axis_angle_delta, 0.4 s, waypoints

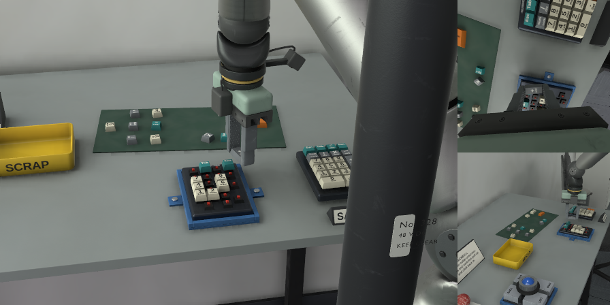R 543 126 61, 0 1 -100, -96 -29 0, 37. Camera -424 318 647, 84 -15 -51, -18 -98 0

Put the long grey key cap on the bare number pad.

position: -4.0 1.8 -0.5; rotation: -0.01 0.01 -1.00 16.3; gripper: 3.2
